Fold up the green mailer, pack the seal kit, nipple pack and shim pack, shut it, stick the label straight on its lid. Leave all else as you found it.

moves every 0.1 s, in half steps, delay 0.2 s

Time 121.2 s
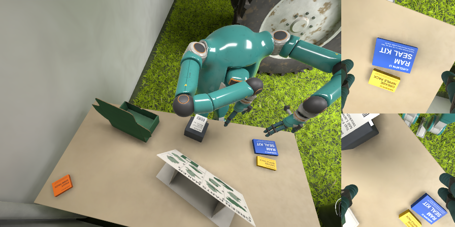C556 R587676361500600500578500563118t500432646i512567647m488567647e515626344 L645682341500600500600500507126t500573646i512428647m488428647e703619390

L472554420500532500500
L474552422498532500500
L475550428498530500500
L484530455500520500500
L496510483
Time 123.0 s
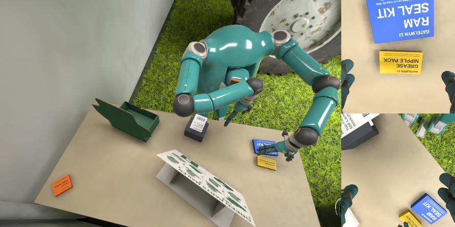C556 R587676361500600500578500563118t500432646i512567647m488567647e515626344 L636699316500600500596500471126t500573646i512428647m488428647e681631376

L501560490t500497501i500502501m500501501e482526498
L500552498t500499500i500502500m500501500e488522500
L500546502t500499500i500502500e490524503
L500528502t500496501i500503501m500504501
L500510500t500494501i500504501m500505501
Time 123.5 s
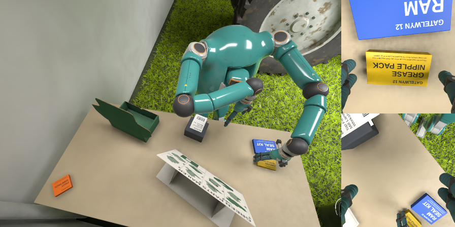C556 R587677361500600500578500563118t500432646i512567647m488567647e515626343 L637717312500600500596500473119t500568646i512432648m488432647e674640374

Lt500501500i500499500m500499500
Lt500499500i500501500m500501500
Lt500499498i500501498m500501498
Li500501499m500502499
Lt500497499i500502499m500502499
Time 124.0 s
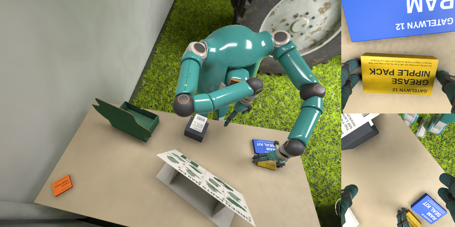C556 R587676361500600500578500563118t500432646i512567647m488567647e515626343 L637720313500600500596500473113t500565647i512435648m488435648e673643375

Lt500497500i500503500m500504500
Li500504500m500504500
Lt500498500i500504500m500504500
Lt500498500i500504500m500504500
Lt500498500i500504500m500504500
Lt500497500i500504500m500504500
Li500504500m500505500
Lt500502500i500504500m500499500
Lt500498500i500501500m500502500
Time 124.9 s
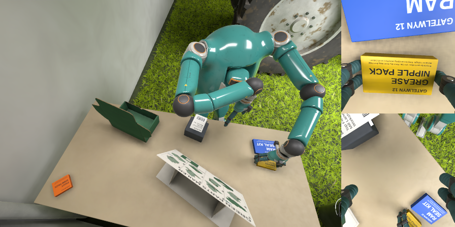C556 R587676361500600500578500563118t500432646i512567647m488567647e515626343 L637720313500600500596500473098t500559646i512444647m488444647e673643375

Lt500493501i500503501m500504501
Lt500492501m500505501
Lt500492501i500505501m500506501
Li500506500m500507500
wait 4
L500476500
L500452500
